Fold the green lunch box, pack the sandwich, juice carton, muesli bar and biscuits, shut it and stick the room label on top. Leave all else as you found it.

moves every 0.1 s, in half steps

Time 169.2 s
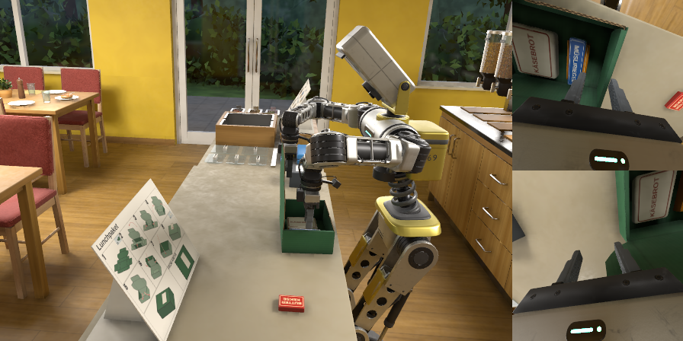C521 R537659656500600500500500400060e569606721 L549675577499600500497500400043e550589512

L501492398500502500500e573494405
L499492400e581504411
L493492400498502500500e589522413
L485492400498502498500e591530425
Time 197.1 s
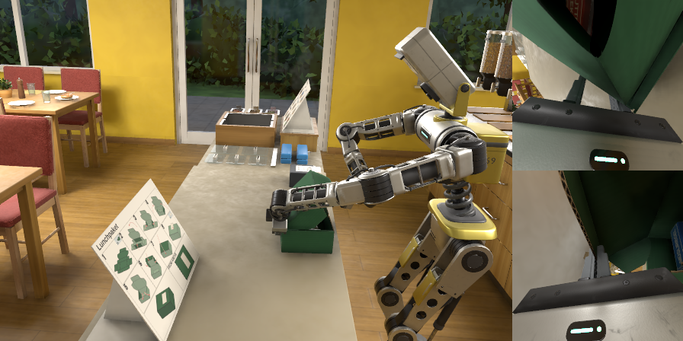C521 R566651605415467460464593501002e598625681 L525685594502574567497567426040e585619528

R503502506504516457540
R505504506505518449540 L500500500
R506504503505516449538
R508496499503518449500e495490494
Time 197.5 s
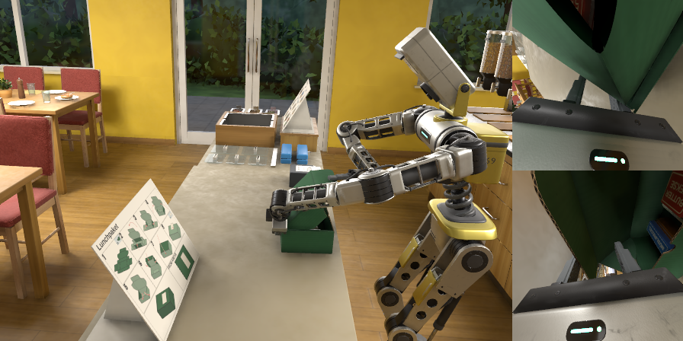C521 R567652606404501470499600506076e599624685 L525685594502574567497567426040e585619528

R508484495503520451500e488486483
R509468485501522452500e483484465
R508454477502526454500
R507448473504528453500
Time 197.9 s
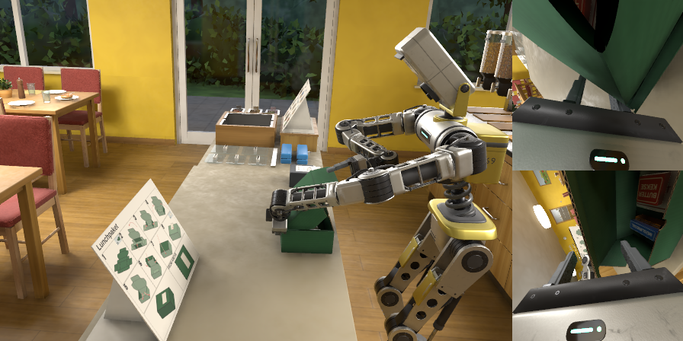C521 R569645603407536487535593505080e595621678 L525685594502574567497567426040e585619528

R507448473504526453500
R502450480501520452500e484464441
R493454487501514450500e485438465
R483458494501508448500e489430487
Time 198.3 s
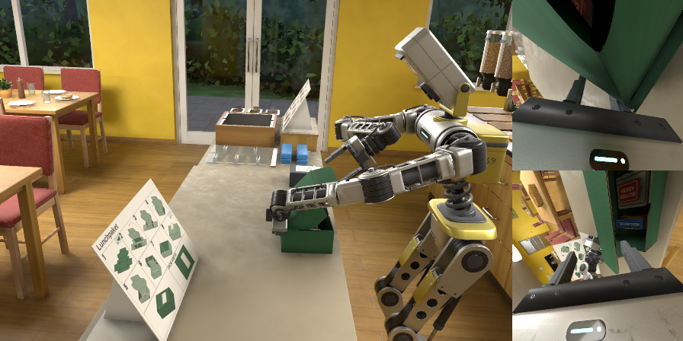C521 R569634598426567502567574499080e592613665 L525685594502574567497567426040e585619528

R476464498499502448500e494432501
R458482502498500458500e497442512
R444508501497500468500e501458512 Le500500500
R448534501498500480500e501488508
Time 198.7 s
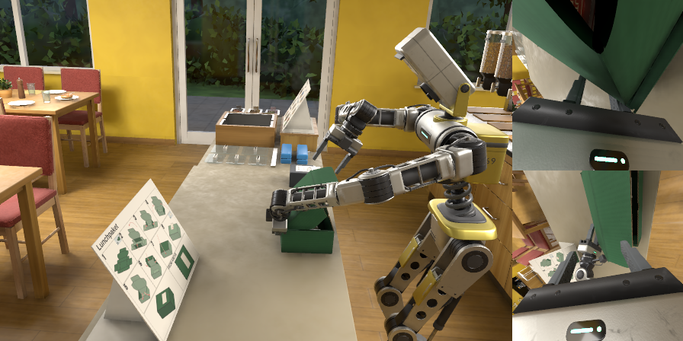C521 R560630598452588502588548497080e591601666 L525685594502574567497567426040e585619528

R468554501499500490500
R508568501500500496500
R540570500
R544568500500500502500
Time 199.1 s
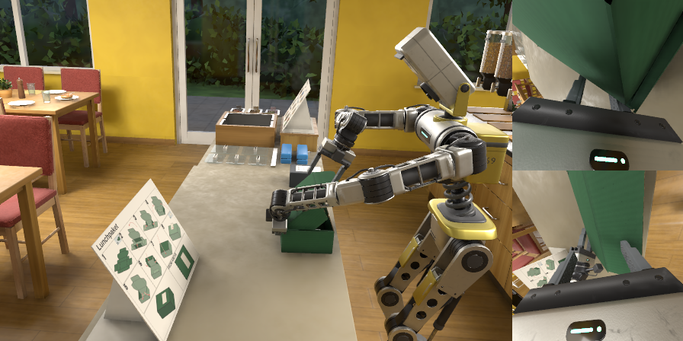C521 R561643598456590501590544497080e591607668 L525685594502574567497567426040e585619528

R530562499500500504500
R516554498501500510500
R506548499502500516500
R494540501502500516500
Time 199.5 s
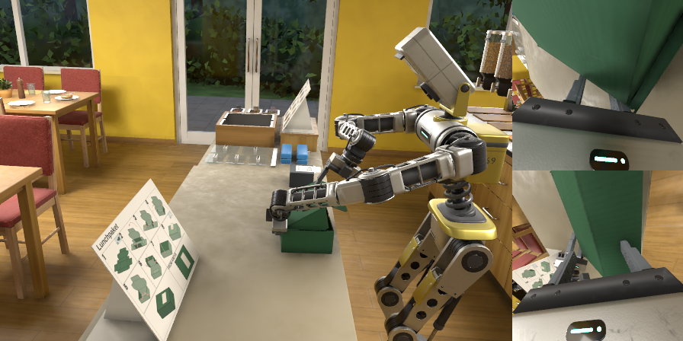C521 R565655598450586502586550497080e592614669 L525685594502574567497567426040e585619528

R482532502501500512500
R472526503
R466524503500500500500
R460520502499500492500
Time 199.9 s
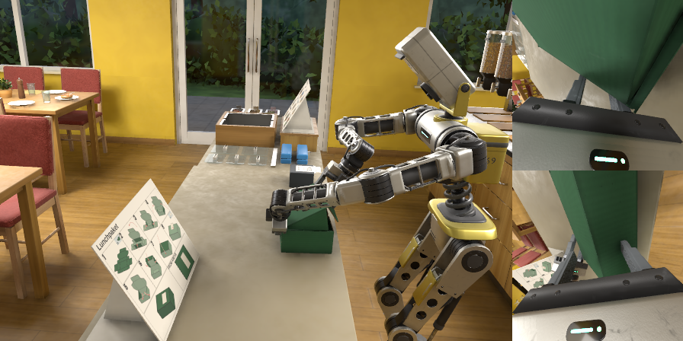C521 R561661598446584502584554498081e593616669 L525685594502574567497567426040e585619528

R460518502499500486500
R472522503500500476500
R490530501499500468500
R498534500499502468500
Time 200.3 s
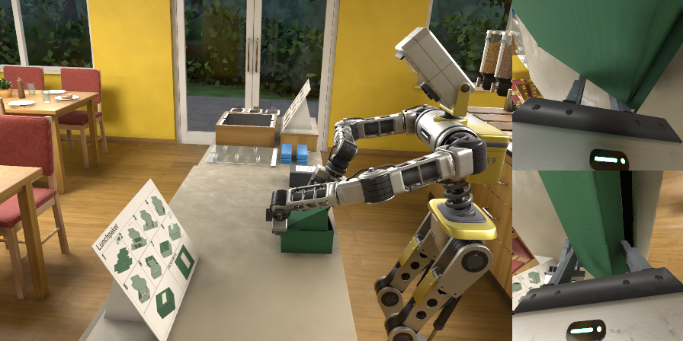C521 R556665598460591501591540498081e593618668 L525685594502574567497567426040e585619528

R502534500499500470500
R504530500499500470500
R504526502499500472500
R502518502498500482500
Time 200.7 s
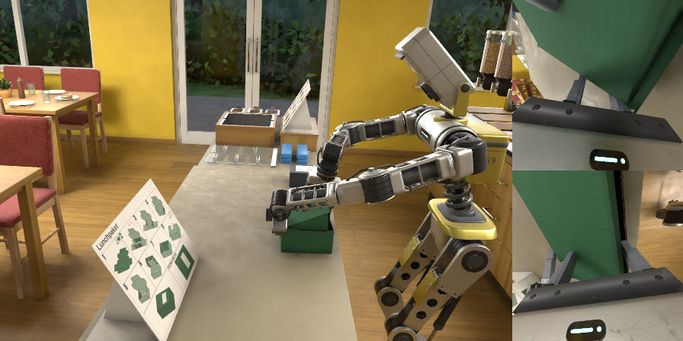C521 R558672598484599501599516497081e593620664 L525685594502575567497567426040e585619528

hold
hold
R510498503500500500500 L483478473500498498500
R527488506500498502500 L469454445500496498500
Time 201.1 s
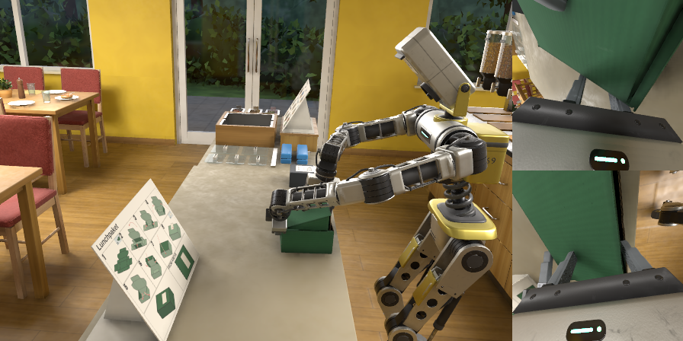C521 R558672598485599500599515497081e593621665 L524684592502575567498567425040e585618528

R539480504502498498500e497486512 L473442424
R540482500501498492500e499492506 L490448419
R530508497499500486500e502508500 L496450416
R518534498498500484500 L498452416
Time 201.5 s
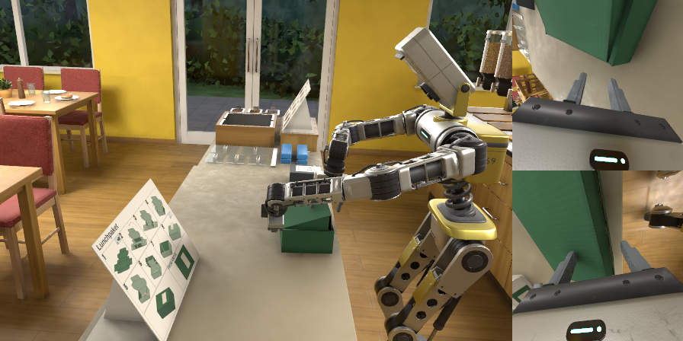C521 R566670598490599500599510498081e593620667 L521672574501575567499567425040e587612519

R510548501500500484500 L498450416
R506548499500500484500 L499454422
R502530500 L499472452
R502510500500500496500
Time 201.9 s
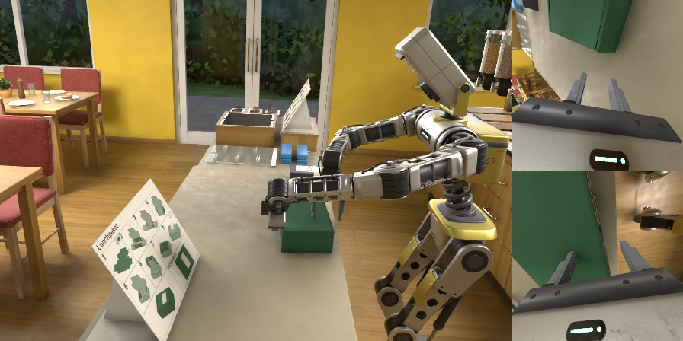C521 R567678598499600500600501498080e594625665 L520663559501574567499567426040e590609512

hold
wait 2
L500500500
R502486504500500500460
R503452512500500502500
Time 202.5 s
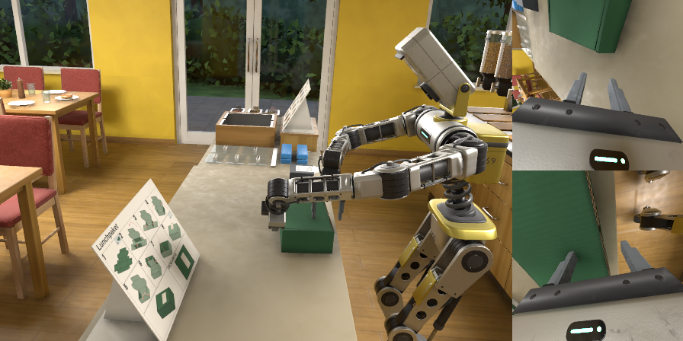C521 R568678599499600500600501498078e594624666 L520663559501575567499567425040e590609512

R507442535501500510500 L500500500
R514470567500500520500
R519496591500500526500
R521506598501500528500
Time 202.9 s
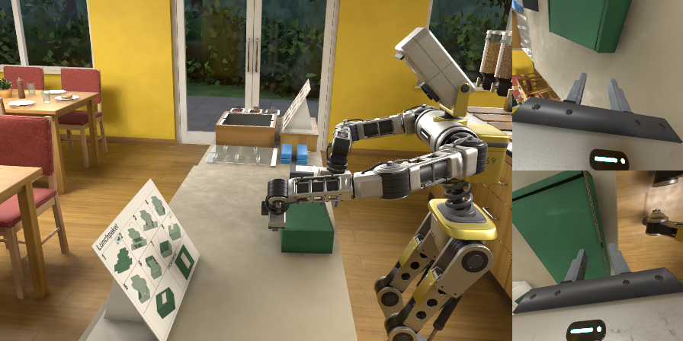C521 R570670612485599500599515498041e597622681 L520663559501575567499567426040e590609512

R523506596501500528500
R521506596501500528500
R521506598501500528500e564490600
R521506598501500530500
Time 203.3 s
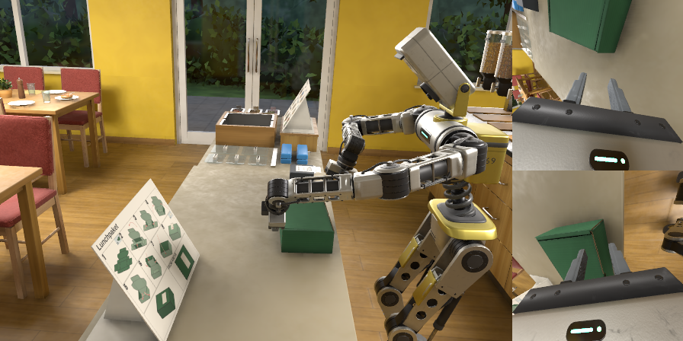C521 R575672633464593500593536498041e609621704 L520663559501574567499567426040e590609512

R523504598502500526500
R525506598502500520500
R527508596499498510500
R531510595491494493500
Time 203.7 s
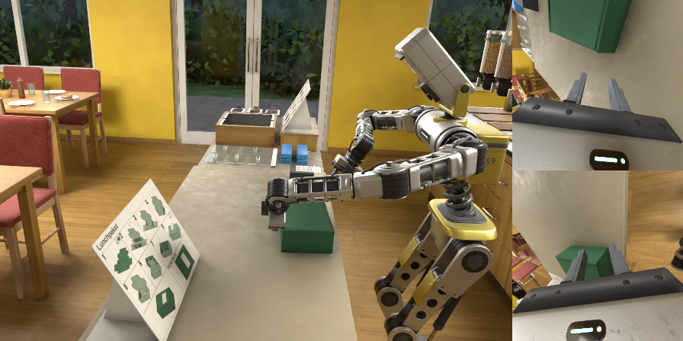C521 R581673655450587500587550499041e631618723 L520663559501574567499567426040e590609512

R526508582484488496500
R514502561480486518500
R508498545479486534500
R506494542478484540500
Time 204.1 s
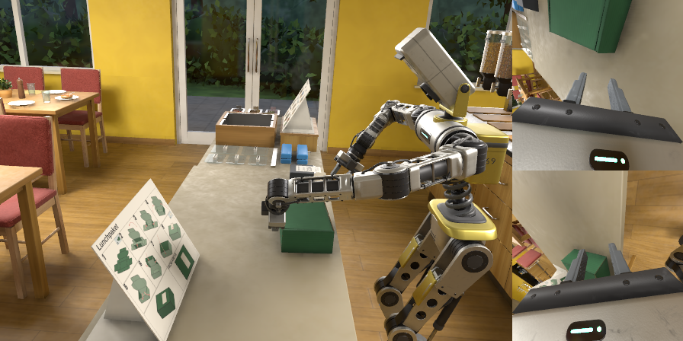C521 R585674670442580483581559500041e659609733 L520663559501574567499567426040e590609512

R508496545485490538500
R511498551501504532500
R511500551509512529500
R509498551511514529500
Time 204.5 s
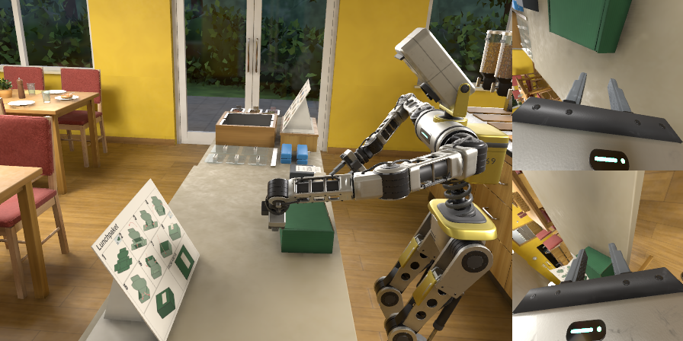C521 R587673679426564480566575499041e674602733 L520663559501574567499567426040e590609512

R512498565512518525500
R518500587516524521500
R521500598514522521500
R521500596508510525500e543488490
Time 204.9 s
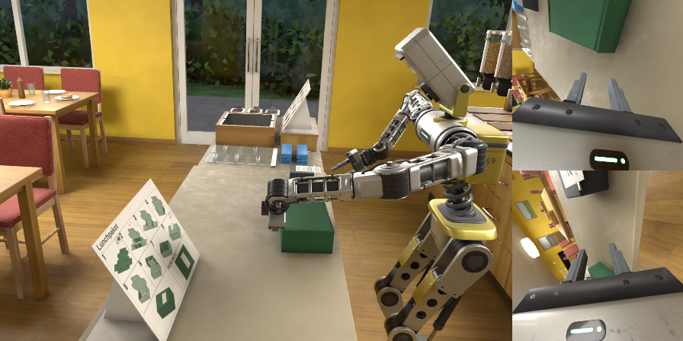C521 R591673698413549500549587499041e681598732 L520663559501574567499567426040e590609512

R523500592503502528500
R525500594501500528500
R527500594501500530500
R525500594499500530500
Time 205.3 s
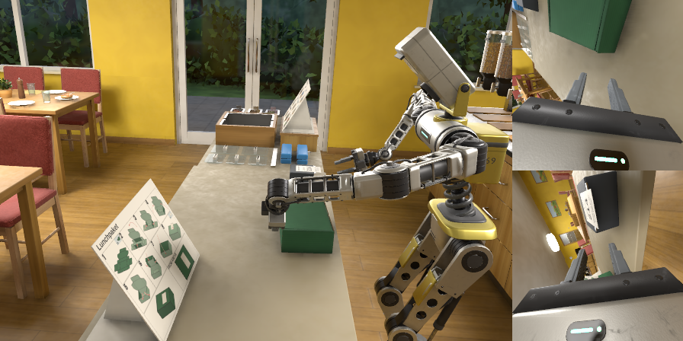C521 R597673719404529502529596500041e687597730 L520663559501574567499567426040e590609512

R512508581498498526500
R479524552500498516500
R458530526501500508500
R471518509500502504500
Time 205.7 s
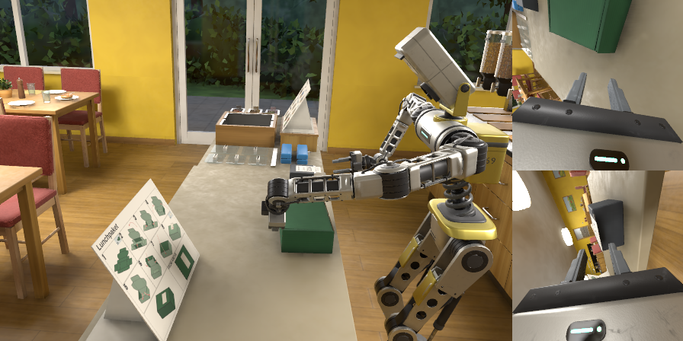C521 R594677732401516500516599500041e677602733 L520663559501575567499567425040e590609512

hold
hold
R500500500
R486502501
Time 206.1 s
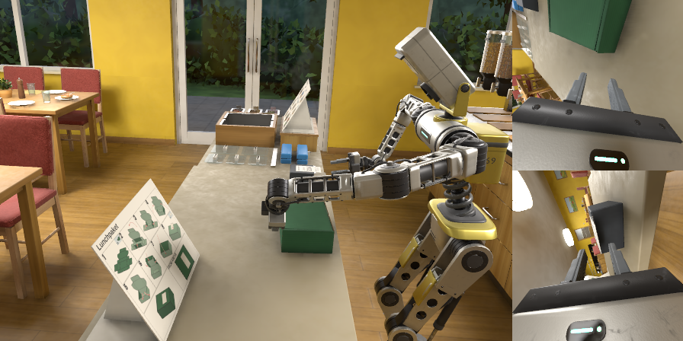C521 R593678732401516501516599500041e676603733 L520663559501575567499567425040e590609512

R454508500
R430512501
R434510500
R454506500
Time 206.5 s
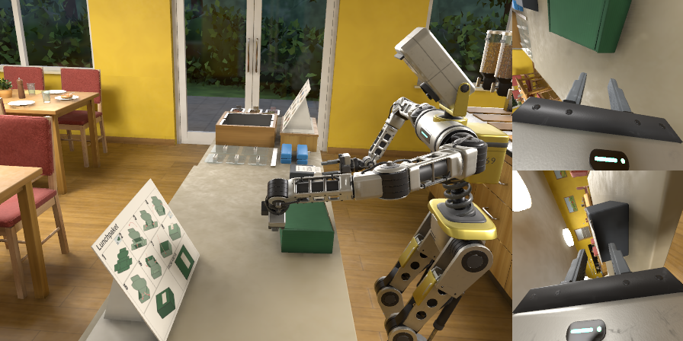C521 R581680732401516501516599500041e668607733 L520663559501575567499567425040e590609512

R478502500
hold
hold
R500500502500500500460
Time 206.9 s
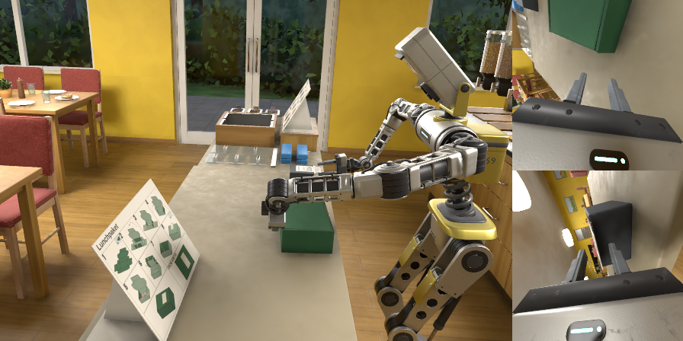C521 R578680732401516501516599500041e666608733 L520663559501575567499567425040e590609512

hold
R500500500
hold
hold
